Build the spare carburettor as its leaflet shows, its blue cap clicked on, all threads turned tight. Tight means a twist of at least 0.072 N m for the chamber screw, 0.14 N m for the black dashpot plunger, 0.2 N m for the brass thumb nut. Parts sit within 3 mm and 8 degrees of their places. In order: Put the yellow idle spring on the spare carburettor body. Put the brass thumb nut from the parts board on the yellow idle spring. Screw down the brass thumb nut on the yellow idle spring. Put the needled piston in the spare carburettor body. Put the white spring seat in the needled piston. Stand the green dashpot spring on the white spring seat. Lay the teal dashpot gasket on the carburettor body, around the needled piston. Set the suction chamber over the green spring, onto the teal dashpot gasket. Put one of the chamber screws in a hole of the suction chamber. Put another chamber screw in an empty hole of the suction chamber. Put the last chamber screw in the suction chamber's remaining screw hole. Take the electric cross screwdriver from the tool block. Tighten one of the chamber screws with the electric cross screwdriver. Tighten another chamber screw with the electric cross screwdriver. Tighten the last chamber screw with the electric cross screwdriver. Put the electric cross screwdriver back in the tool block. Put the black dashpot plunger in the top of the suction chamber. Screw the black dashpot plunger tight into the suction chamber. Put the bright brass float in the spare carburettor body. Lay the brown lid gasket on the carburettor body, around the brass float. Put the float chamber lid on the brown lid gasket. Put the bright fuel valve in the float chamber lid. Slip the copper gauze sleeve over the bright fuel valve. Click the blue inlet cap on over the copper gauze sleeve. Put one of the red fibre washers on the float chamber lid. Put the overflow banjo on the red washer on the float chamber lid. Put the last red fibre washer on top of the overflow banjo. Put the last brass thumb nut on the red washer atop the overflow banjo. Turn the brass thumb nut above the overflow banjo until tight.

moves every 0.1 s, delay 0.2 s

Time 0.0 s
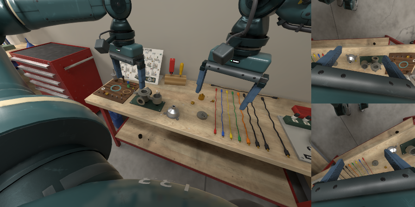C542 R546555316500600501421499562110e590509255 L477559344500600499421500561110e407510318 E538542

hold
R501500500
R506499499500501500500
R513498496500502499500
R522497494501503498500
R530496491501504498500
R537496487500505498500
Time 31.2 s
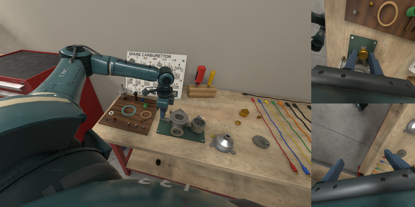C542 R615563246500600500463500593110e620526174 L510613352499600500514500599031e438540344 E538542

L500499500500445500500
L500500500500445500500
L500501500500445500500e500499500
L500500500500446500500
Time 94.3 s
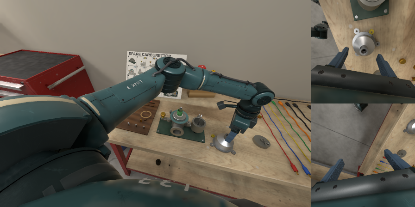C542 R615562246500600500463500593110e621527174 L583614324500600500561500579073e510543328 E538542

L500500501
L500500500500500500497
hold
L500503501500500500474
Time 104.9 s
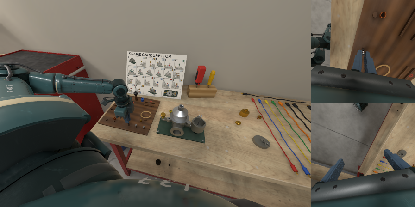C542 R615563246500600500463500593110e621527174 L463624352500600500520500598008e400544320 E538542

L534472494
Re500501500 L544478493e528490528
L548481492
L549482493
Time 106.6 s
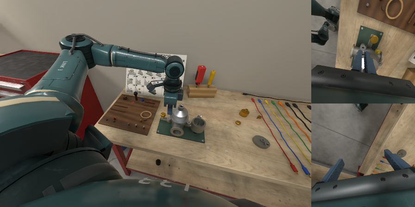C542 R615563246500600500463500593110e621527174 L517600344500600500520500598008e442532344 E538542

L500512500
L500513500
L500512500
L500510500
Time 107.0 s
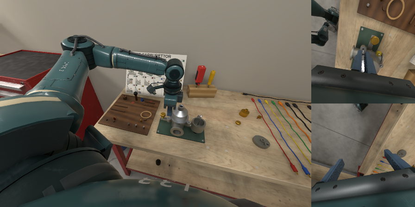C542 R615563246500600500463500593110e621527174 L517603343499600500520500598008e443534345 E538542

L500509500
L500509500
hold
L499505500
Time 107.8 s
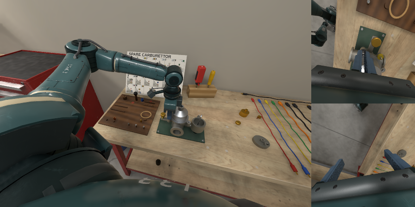C542 R615563246500600500463500593110e621527174 L517608344500600500520500598008e444536345 E538542

L499498500
hold
hold
hold
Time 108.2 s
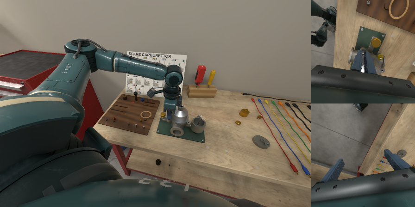C542 R615563246500600500463500593110e621527174 L517607343499600500520500598008e443536345 E538542

hold
L501501499
L501502499
L500503500
L500504500
L500505500e502497500
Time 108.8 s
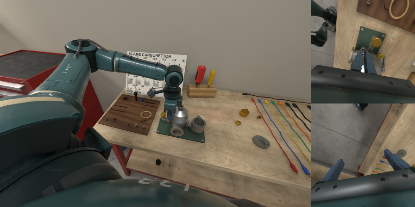C542 R615563246500600500463500593110e621527174 L517608343499600500520500598008e444536345 E538542

Le502497500
hold
hold
L499500500500500500508
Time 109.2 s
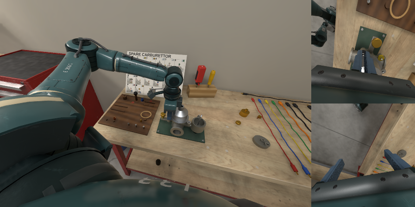C542 R615563246500600500463500593110e621527174 L517609343499600500520500598008e444535345 E538542

hold
L500500500
hold
hold
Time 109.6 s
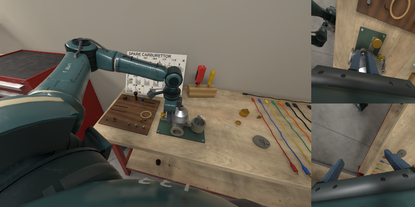C542 R615563246500600500463500593110e621527174 L517609343499600500520500598016e444535345 E538542

hold
L499490500
L494482501500500500508
L477485503500497500500
L459495506500493500500
L451506507500492500500
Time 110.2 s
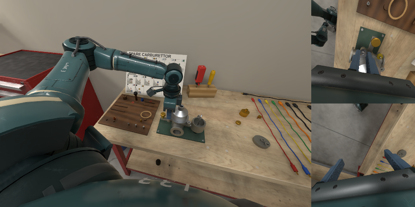C542 R615563246500600500463500593110e621527174 L516605343499600500520500598021e442534345 E538542

L450516507500492500500
L452523506500492500500
L454526506500491500500
L455529506500491501500
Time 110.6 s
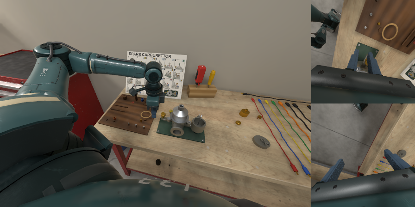C542 R615563246500600500463500593110e621527174 L496606346500600500509500600024e423537338 E538542

L459529506500491500500
L473526504
L487522502
L497513501
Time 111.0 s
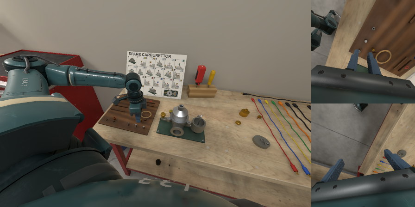C542 R615563246500600500463500593110e621527174 L477619349500600500496500600024e408543328 E538542

L500504500
hold
hold
L500505500
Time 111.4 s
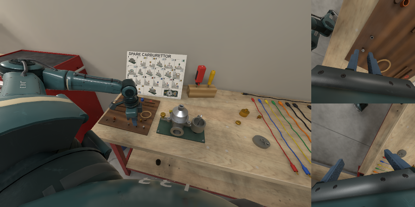C542 R615563246500600500463500593110e621527174 L474625349500600500495500600024e406544327 E538542

L500510500500499501500
L499512500
L500511501
L500507501
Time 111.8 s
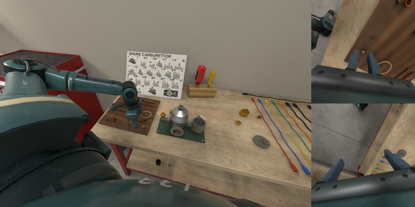C542 R615563246500600500463500593110e621527174 L474627349500600500494500600024e407544327 E538542

L500502500
hold
L500500500500500500496
L500500500
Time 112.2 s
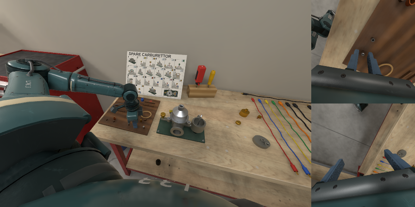C542 R615563246500600500463500593110e621527174 L474630349499600500494500600024e408544328 E538542

L500500500500500500496
hold
L500500500500500500496
hold
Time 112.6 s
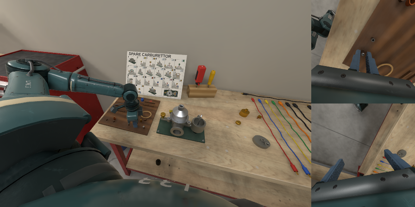C542 R615563246500600500463500593110e621527174 L474630349499600500494500600016e408544328 E538542

L500500500500500500497
hold
L500500500500500500497
hold
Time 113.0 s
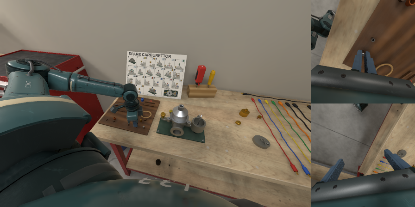C542 R615563246500600500463500593110e621527174 L474630349499600500494500600009e408544328 E538542

hold
hold
L500489500
L500476500
L502465500
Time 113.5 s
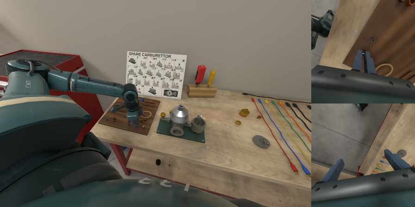C542 R615563246500600500463500593110e621527174 L474629349499600500494500600008e408544328 E538542

L506459501500499500500
Re500500500 L519460503500494500500e509490508
L533465506500488500500e524486520
L542469508500484500500e533484525
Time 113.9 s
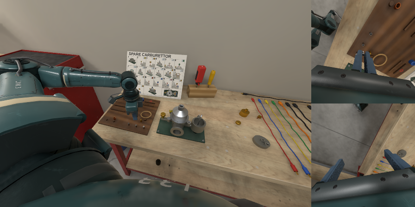C542 R615563246500600500463500593110e621527174 L476614350500600500492500600008e406543326 E538542

L544471508499483500500
L545471509499484500500
L546472509500484500500
L546472508500484499500
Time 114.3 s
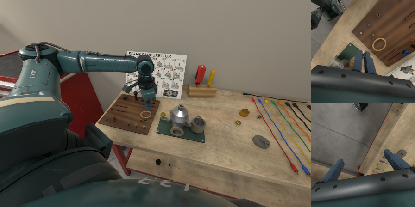C542 R615563246500600500463500593110e621527174 L494600353499600500469500595008e419536336 E538542

L546473508500483499500
L547480509499481500500
L547492509499480500500e548489508
L544511508500481500500
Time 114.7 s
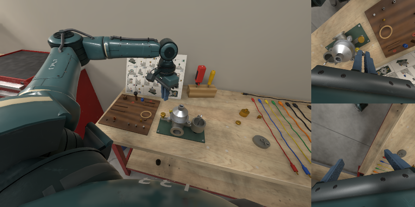C542 R615563246500600500463500593110e621527174 L514588357499600500446500584008e438530343 E538542

L537527507501484500500
L523532505500491500500
L510526503500497499500
L503514501
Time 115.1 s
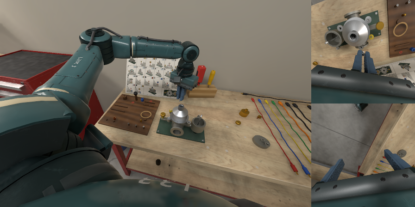C542 R615563246500600500463500593110e621527174 L532594360499600499426499567008e457529346 E538542

hold
L500501500
hold
hold
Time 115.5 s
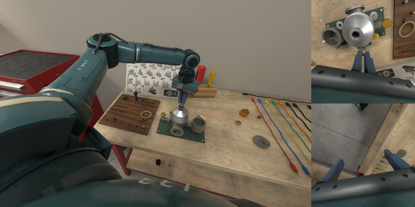C542 R615563246500600500463500593110e621527174 L534599360500600499425500567008e461532346 E538542

hold
L499507500500500501500
L499514501501500501500
L500516501
L500515500
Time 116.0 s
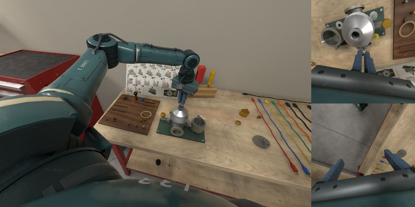C542 R615563246500600500463500593110e621527174 L533601360499600500425500567008e461533346 E538542

L500513500
L500510500e502501500
L500506500
hold
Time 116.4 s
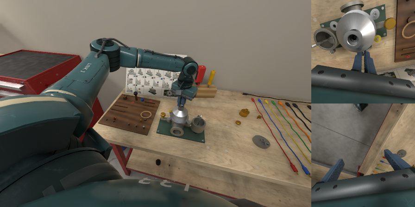C542 R615563246500600500463500593110e621527174 L533607360499600500425499567008e461536346 E538542

hold
hold
L499501501500500501508
hold
L500501500500500500500
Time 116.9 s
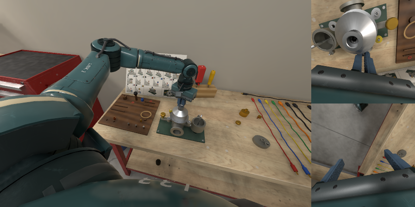C542 R615563246500600500463500593110e621527174 L533608360499600500426499567008e462535346 E538542

hold
hold
hold
L500491500
L500480500500501500500
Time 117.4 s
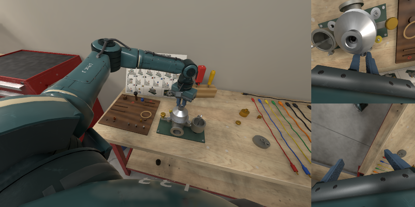C542 R615563246500600500463500593110e621527174 L533609360499600500426499567016e462535346 E538542

L497468499500504500500
L493461497500508500508
L481465494500513500500
L469474491500517500500e466488496
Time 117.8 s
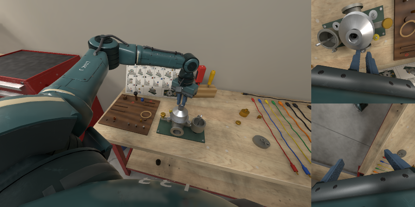C542 R615563246500600500463500593110e621527174 L533601360499600500427499569016e460532346 E538542

L461491489500519500500e460495495
L457506487500518500500
L458519487500518500500
L460525488500518500500
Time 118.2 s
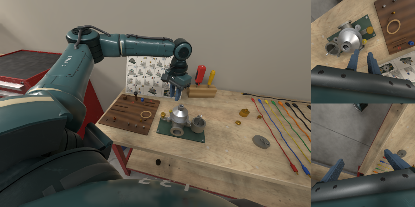C542 R615563246500600500463500593110e621527174 L521590357499600501445499584024e447528345 E538542

L462529489499518500500
L464530490499518500500
L465532490500518501500
L467534490501517501500
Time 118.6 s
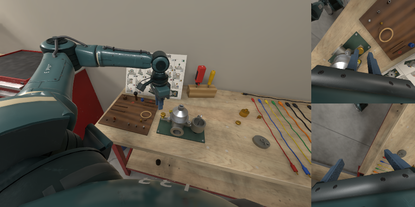C542 R615563246500600500463500593110e621527174 L503600351500600500470500595024e429534340 E538542

L470535491500516500500
L475534493500514500500
L485529496500508500500
L495522499
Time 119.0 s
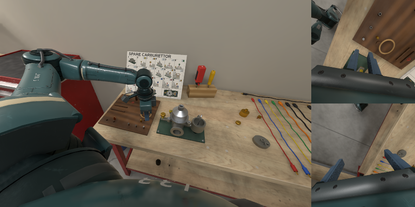C542 R615563246500600500463500593110e621527174 L488615347500600500496500600024e417541334 E538542

L499512500e503499503
hold
hold
L500500500
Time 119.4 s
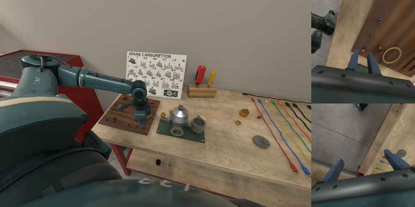C542 R615563246500600500463500593110e621527174 L484625346500600500503500600024e415543333 E538542

L500501500
L501506500
L501511500
L500513501
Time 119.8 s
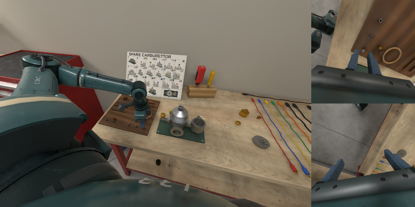C542 R615563246500600500463500593110e621527174 L485625346500600500503500600024e415543333 E538542

L500512501
L500507500
L500502500
hold
